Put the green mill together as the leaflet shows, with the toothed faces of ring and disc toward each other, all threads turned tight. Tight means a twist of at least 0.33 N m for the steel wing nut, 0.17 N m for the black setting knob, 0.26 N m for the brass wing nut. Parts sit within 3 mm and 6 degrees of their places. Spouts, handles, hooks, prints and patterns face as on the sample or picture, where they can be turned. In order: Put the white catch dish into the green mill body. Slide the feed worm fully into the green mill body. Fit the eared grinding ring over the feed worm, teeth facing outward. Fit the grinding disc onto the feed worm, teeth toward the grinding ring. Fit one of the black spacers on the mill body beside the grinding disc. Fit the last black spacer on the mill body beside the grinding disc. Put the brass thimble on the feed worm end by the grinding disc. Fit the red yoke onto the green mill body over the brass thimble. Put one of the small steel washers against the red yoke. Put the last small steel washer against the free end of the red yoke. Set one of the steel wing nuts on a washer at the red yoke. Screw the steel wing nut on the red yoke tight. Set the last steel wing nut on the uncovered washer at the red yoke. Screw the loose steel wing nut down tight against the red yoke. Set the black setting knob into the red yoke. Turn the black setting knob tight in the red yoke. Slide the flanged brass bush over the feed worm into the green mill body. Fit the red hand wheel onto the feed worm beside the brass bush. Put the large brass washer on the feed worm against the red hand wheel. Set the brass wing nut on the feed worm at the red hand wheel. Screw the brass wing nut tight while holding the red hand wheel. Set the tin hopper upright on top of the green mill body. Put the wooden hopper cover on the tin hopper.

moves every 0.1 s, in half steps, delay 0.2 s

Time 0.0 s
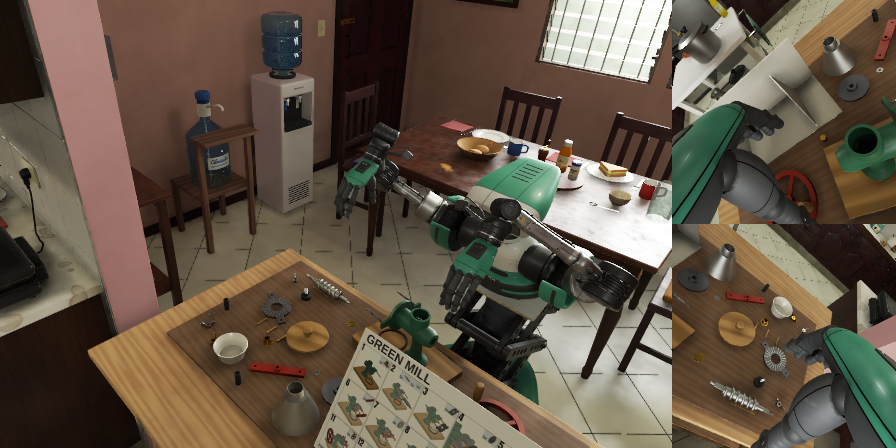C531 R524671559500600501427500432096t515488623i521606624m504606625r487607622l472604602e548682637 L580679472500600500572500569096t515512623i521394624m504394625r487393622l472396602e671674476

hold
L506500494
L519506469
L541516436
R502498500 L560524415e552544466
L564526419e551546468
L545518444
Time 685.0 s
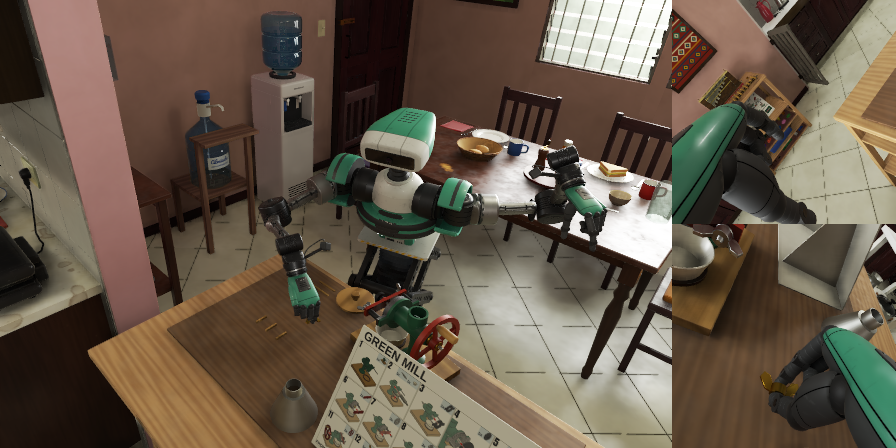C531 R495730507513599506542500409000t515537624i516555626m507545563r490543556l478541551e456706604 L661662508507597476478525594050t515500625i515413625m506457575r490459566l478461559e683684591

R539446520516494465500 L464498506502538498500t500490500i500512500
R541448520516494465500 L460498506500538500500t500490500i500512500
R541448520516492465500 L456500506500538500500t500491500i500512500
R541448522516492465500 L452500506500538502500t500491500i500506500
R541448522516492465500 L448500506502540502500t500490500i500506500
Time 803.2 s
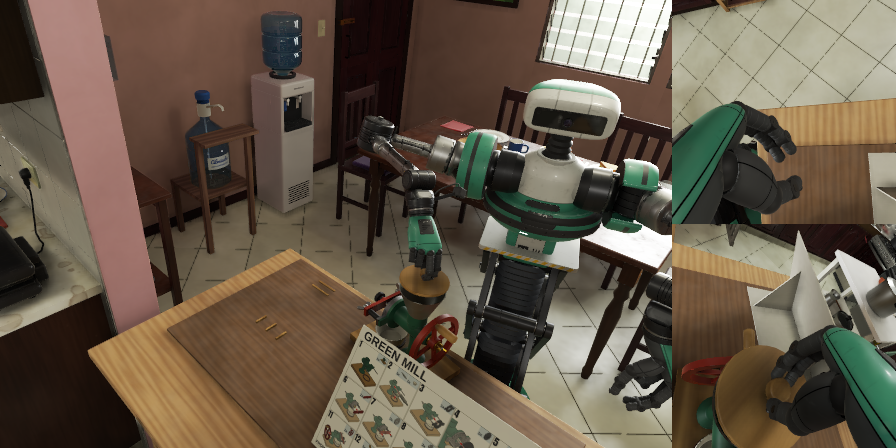C531 R561674484500600498511498401018t515530624i524563625m506564625r490543555l478542551e534628590 L642679398445583503420446526022t515472624i524435626m506435625r490460566l478461559e713634457

R500520502
R500514500500502500500
R500506500
hold
hold
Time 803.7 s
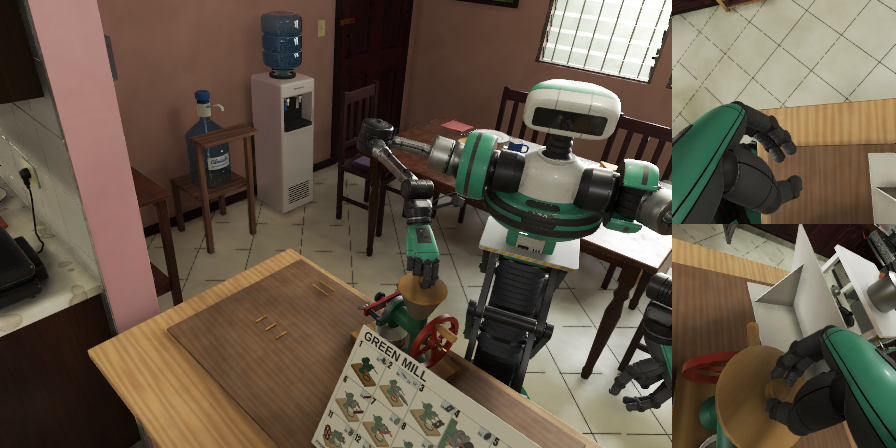C531 R561679484501600498509498400018t515530624i524563625m506564625r490543555l478542551e534629590 L642679398445583503420446526022t515472624i524435626m506435625r490460566l478461559e713634457

hold
Rt501510497i499495498m500495498
Rt499500500i500499500m500499500
Rt500499500i500501500m500501500
Rt500499500i500502500m500502500
Rt500499500i500503500m500502500
Rt500498500i500503500m500503500
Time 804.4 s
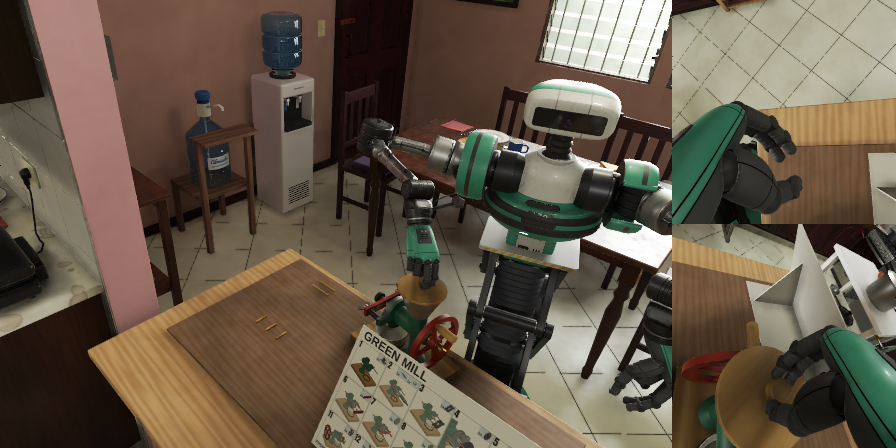C531 R561679484501600498509498400023t515528625i524565625m506566625r490543555l478542551e534629590 L642679398445583503420446526022t515472624i524435626m506435625r490460566l478461559e713634457

Rt500491500i500508500m500508500r500498504l500499503
Rt500490500i500509500m500509500r500499503
Rr500498507l501498506
Rr500499504l500499504
Rl500500503
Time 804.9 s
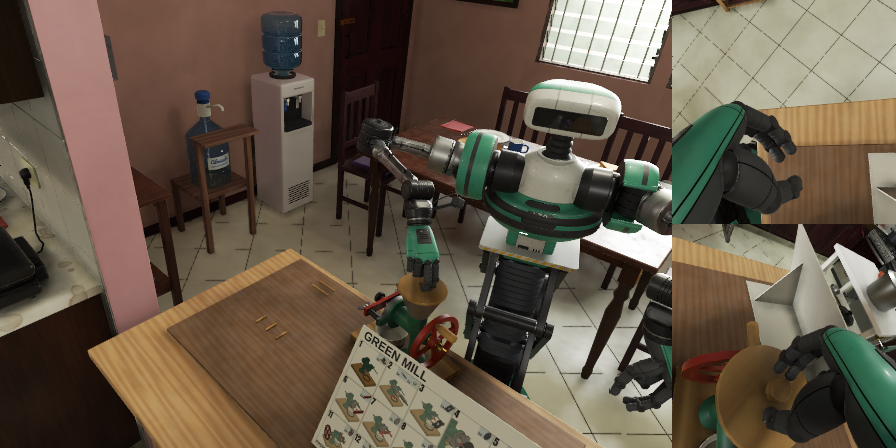C531 R561679484501600498509498400041t515519625i524575625m506575625r490541560l478540554e534629590 L642679398445583503420446526022t515472624i524435626m506435625r490460566l478461559e713634457

R500500500r500500502l500500502
Rr500499503
Rr500500502
Rr500500502l501500501
hold
hold
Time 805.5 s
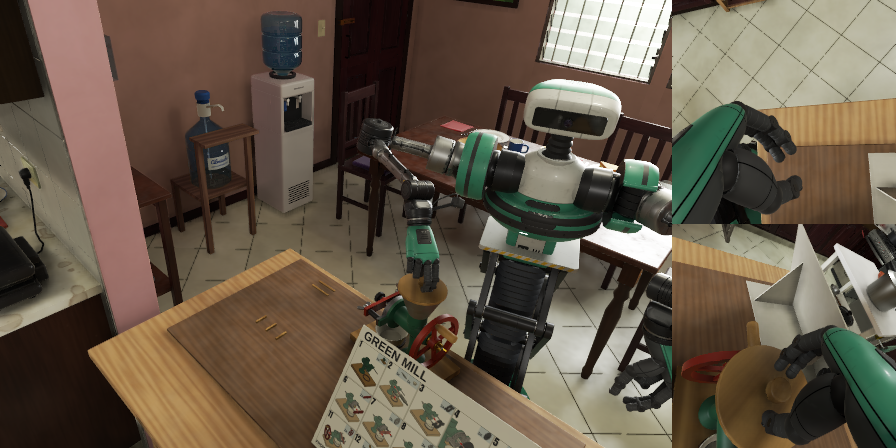C531 R561679484501600498509498400044t515517625i524575625m506576625r490540566l479540559e534629590 L642679398445583503420446526022t515472624i524435626m506435625r490460566l478461559e713634457

R500482500l500499501 L490502508496508500500t500506500i500494500m500494500
R498464502 L479502519494520498500t500510500i500490500m500490500
R492452506500502500500 L469504527492528496500m500491500
R481454515500506500500 L463504532490534496500
R461468528500514500500 L460506534488536495500
R444484541500520500500 L460504536488536495500
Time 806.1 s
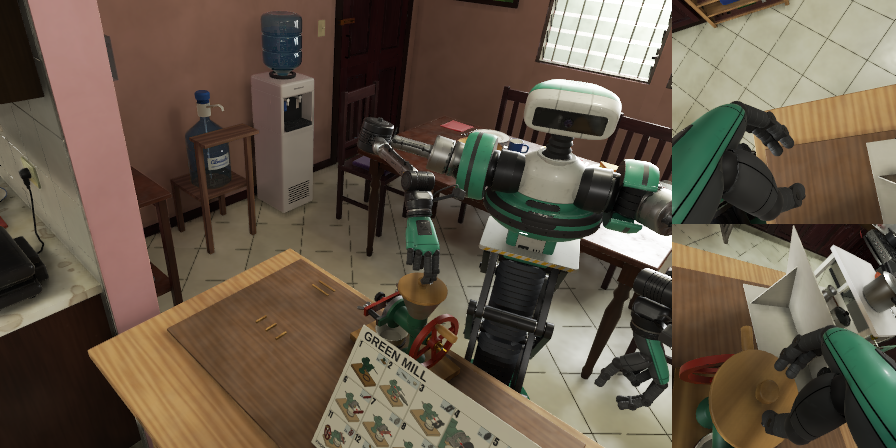C531 R558670486501600498506498400044t515517625i524575625m506576625r490540566l479539560e534629592 L635680404448585509427451547041t515481624i524425626m506425625r490460566l478461559e713634457

R430496551500524500500 L458504536488536495500
R423500558500526502500 L460504536490536496500
R423500558502528502500 L460506534490538496500
R428498551502526502500 L462506534490538496500e492492500
R442498541502520500500 L462506534488536495500e488490501
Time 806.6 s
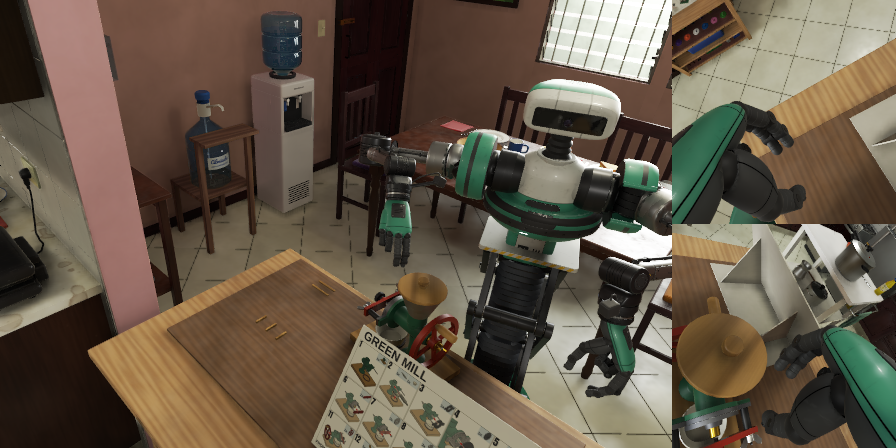C531 R541669498501600497486498401044t515517625i524575625m506576625r490540566l479539560e537648603 L626681412455588515442459570042t515482624i524425626m506425625r490460566l478461559e711635457

R457500530502514500500 L462504536488536495500
R477500517502508502500 L460506536490536494500
R490500506500504502500 L460506534490536496500
L460506534490536496500
L462506534488536497500
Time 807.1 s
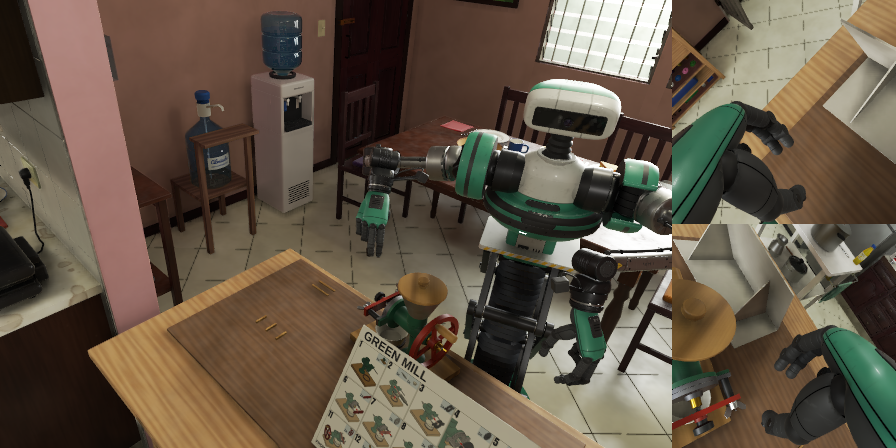C531 R532669505500600498475498403044t515517625i524575625m506576625r490540566l479539560e539656606 L615683422465592519467469589042t515482624i524425626m506425625r490460566l478461559e707634457

L460504538488538495500
L460504536488536495500
L460504536490536496500
L460506536490536496500e478496501
Re500494502 L460504536490536496500e478492501
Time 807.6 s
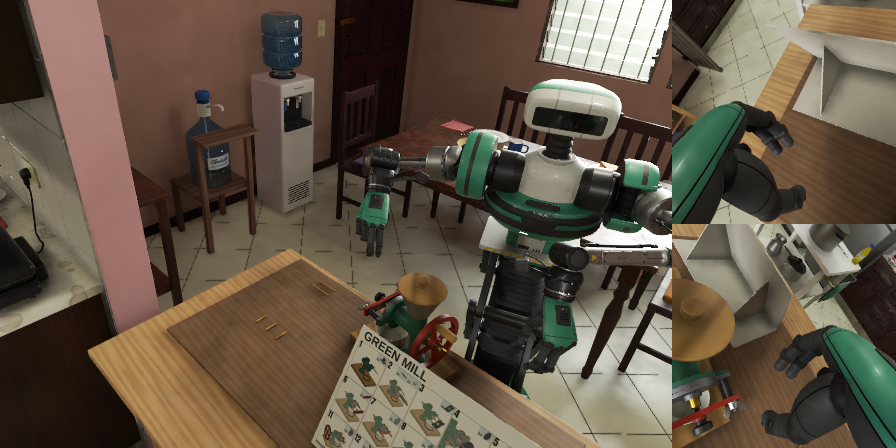C531 R532669505500600498475498403044t515517625i524575625m506576625r490540566l479539560e539656606 L605684431476595519497480598042t515482624i524425626m506425625r490460566l478461559e702634457

L460506536490536494500
L460500536488538497500
L462510538488536497500
L460506538490536496500
L460504536490536494500
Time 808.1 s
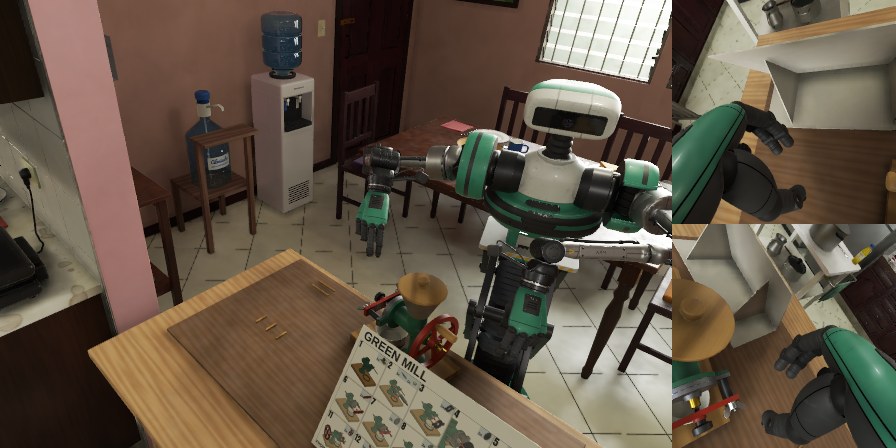C531 R532669505500600498475498403044t515517625i524575625m506576625r490540566l479539560e539655606 L594686441487598515532490594042t515482624i524425626m506425625r490460566l478461559e695634458

L460504536488536495500
L460506538488536497500e470494507
Re500498500 L462506538490536496500
L462504536490536496500
L462510536490536494500
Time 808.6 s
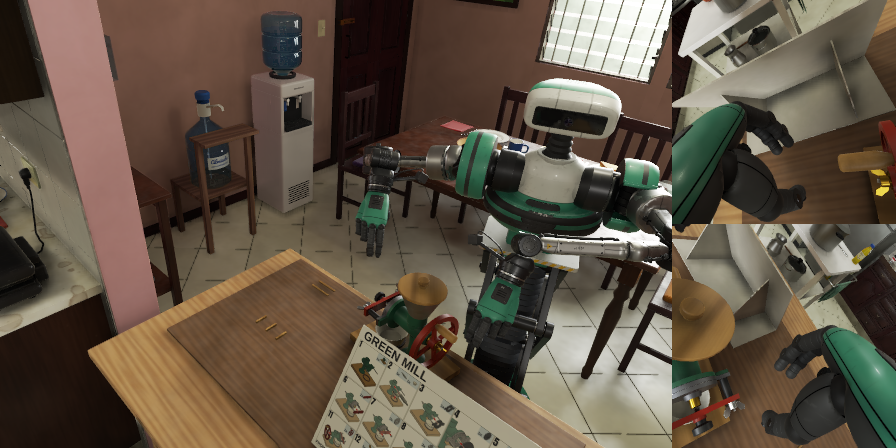C531 R532669505500600498475498403044t515517625i524575625m506576625r490540566l479539560e540654607 L584688450495600508561496579042t515482624i524425626m506425625r490460566l478461559e688633459

L462502534488536497500e470494509
L467504532490532496500
L473504527492526498500
L485500517
L496500506500504500500
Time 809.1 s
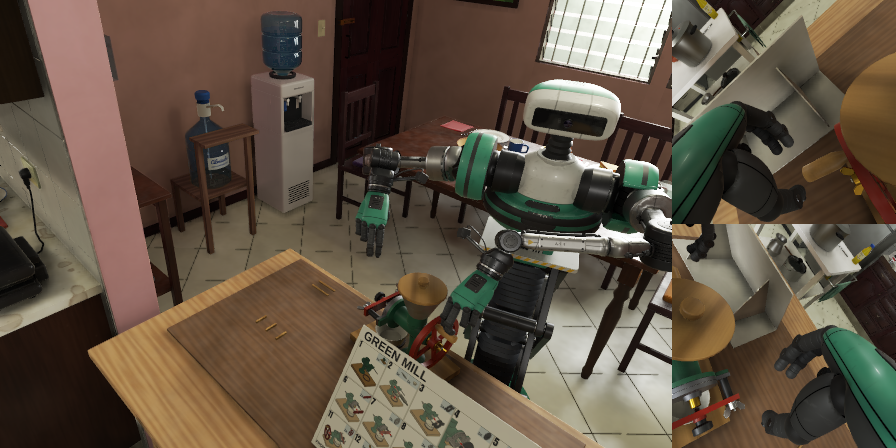C531 R532669505500600498475498403044t515517625i524575625m506576625r490540566l479539560e539655606 L575689458500600500580500560042t515482624i524425626m506425625r490460566l478461559e680634461

hold
L500500498500500500500
L500502500
L502520504
L504538506
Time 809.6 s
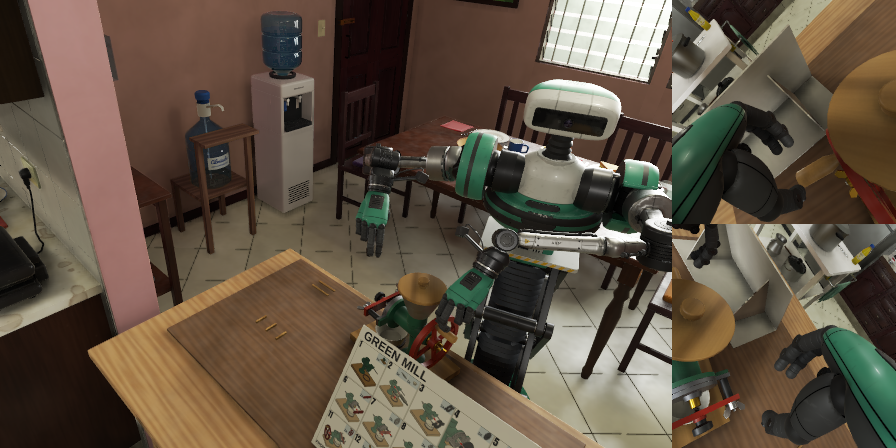C531 R532669505500600498475498403044t515517625i524575625m506576625r490540566l479539560e539655606 L575690458500600500580500559042t515482624i524425626m506425625r490460566l478461559e680634462

L504546504
L502542502
L500528500
hold
hold
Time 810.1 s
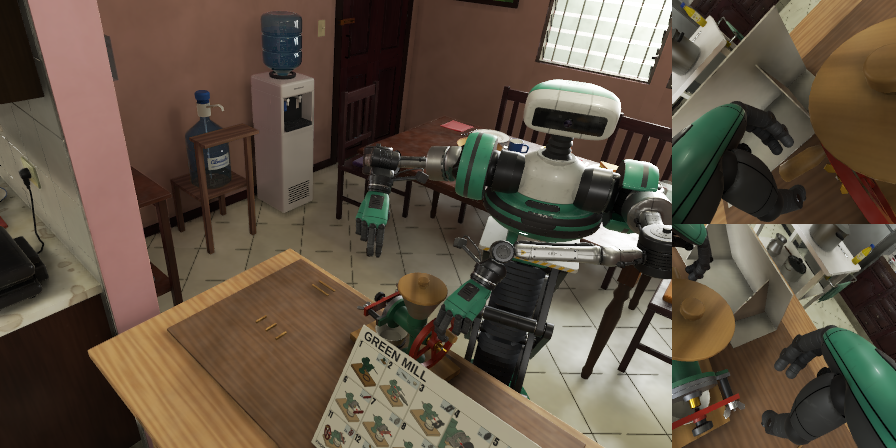C531 R532669505500600498475498403044t515517625i524575625m506576625r490540566l479539560e539655606 L576699459500600500580500560042t515482624i524425626m506425625r490460566l478461559e680639461

hold
Lt500495500i500506500m500505500
hold
Li500506500m500505500
Lt500496500i500506500m500505500
Li500506500m500505500
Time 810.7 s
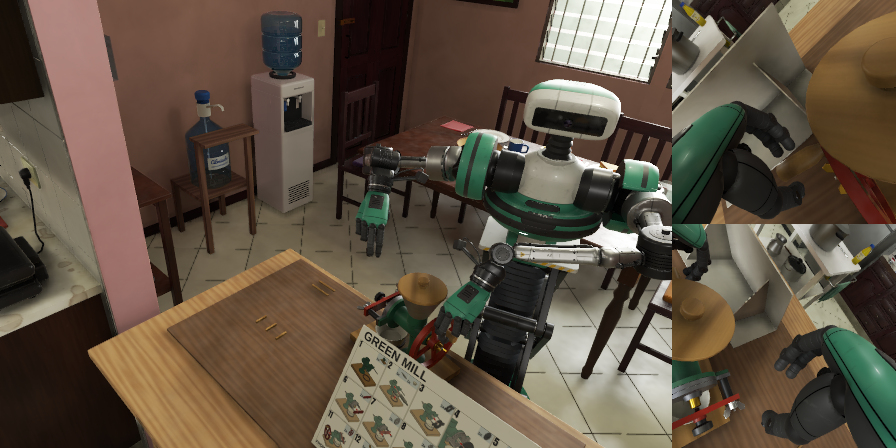C531 R532669505500600498475498403044t515517625i524575625m506576625r490540566l479539560e539655606 L576699459500600500580500559032t515477624i524431626m506430625r490460566l478461559e680639461

Lt500497500i500506500m500505500
Lt500496500i500506500m500505500
Li500506500m500505500
Lt500496500i500500499m500505500
Lt500496500m500505500
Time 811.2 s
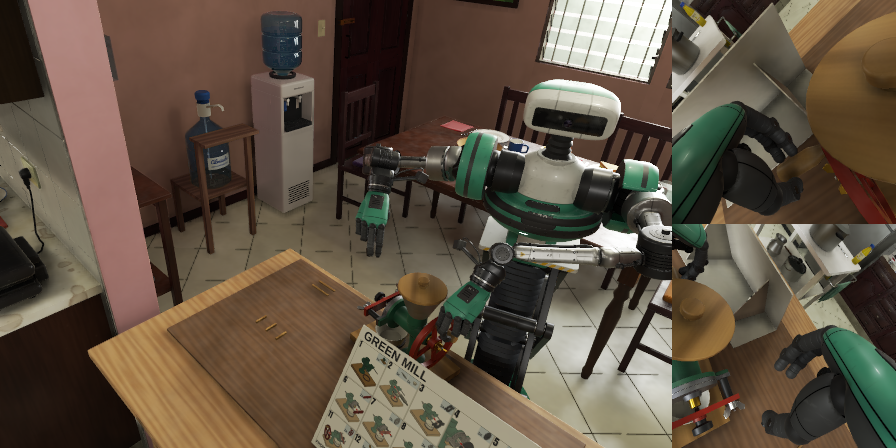C531 R532669505500600498475498403044t515517625i524575625m506576625r490540566l479539560e539655606 L576699459500600500580500560019t515472624i524439626m506438625r490460566l478461559e680639461

Lt500496500m500505500
Lt499500500i499500500m500501499
Lt500495499i499503500m500503498r500500499
Lt501489497i499506499m499506497r500500497l501500497
Lt502486496i499507498m499508497
Lt501492498i500503499m500506498r500500497
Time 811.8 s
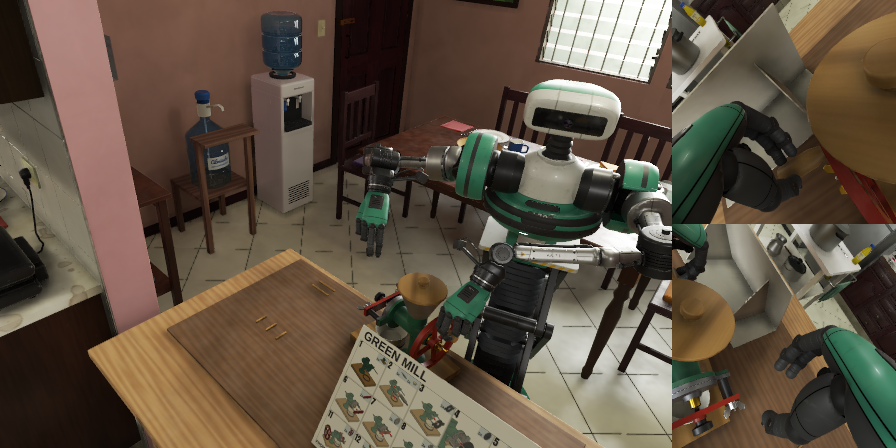C531 R532669505500600498475498403044t515517625i524575625m506576625r490540566l479539560e539655606 L576699459500600500580500559014t515469624i523440625m506440625r490460565l478461559e680639461

Lt501496499i500501500m500504499r500500497l500500498
Lr500499498
Lm500504498l500499498
hold
hold
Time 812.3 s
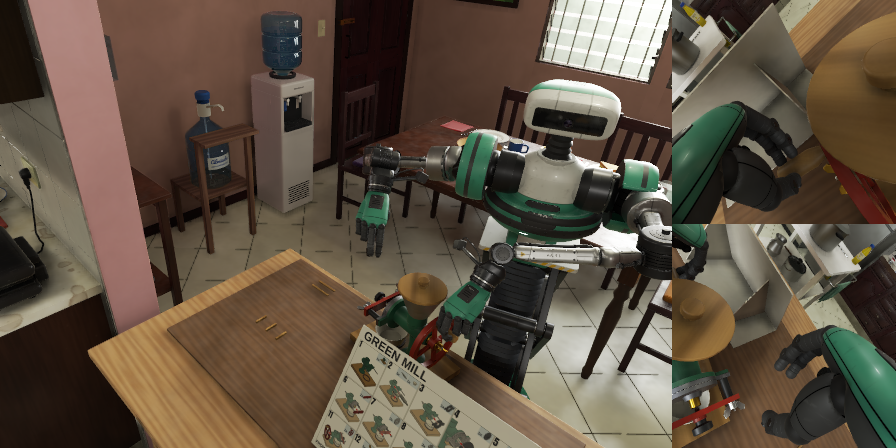C531 R532669505500600498475498403044t515517625i524575625m506576625r490540566l479539560e539655606 L576699459500600500580500559014t515469624i523440625m507440625r490459561l479460554e680639461

L506500506
L510500510
L515500511
L515500511e508490498
L515500513i500502499l500500501
L513502511
